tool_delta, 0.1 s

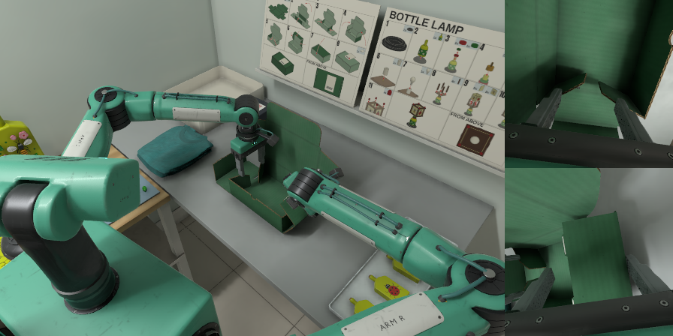R 96 744 680, 1 80 59, 60 47 -65, 101. L -43 755 836, 1 100 0, -74 1 -67, 75. Base. Camera 837, -4 67 74, 100 5 0

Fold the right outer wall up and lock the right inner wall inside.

R495476508501510501467 L497504522499500500502 B500500500
